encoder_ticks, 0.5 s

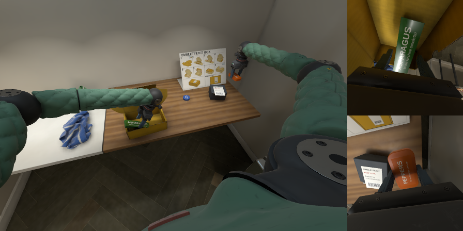R joints 71 72 -78 56 88 -81 -6, 744 -928 154, 1 -1 -100, -17 -99 0, 57. L joints 84 4 -109 88 75 -101 -12, 712 -120 81, 12 53 -84, -99 17 -4, 65. Torso joints 858. Camera 136 -49 717, 60 -32 -73, -48 -88 0
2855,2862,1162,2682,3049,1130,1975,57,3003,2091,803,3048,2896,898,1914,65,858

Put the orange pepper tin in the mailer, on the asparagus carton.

2855,2862,1162,2682,3050,1130,1974,50,2988,2098,792,3037,2885,908,1904,49,858
